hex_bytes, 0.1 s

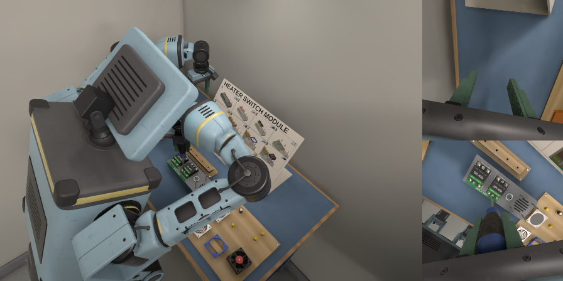R -72 759 606, 0 100 1, 100 0 -4, 29. L -16 847 1014, 1 100 0, -85 1 -52, 51. Base. Camera 973, 3 76 64, 100 -4 0

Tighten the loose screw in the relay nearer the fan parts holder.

8008097FE7FD80B528FFD8008008008008008008A7800800800
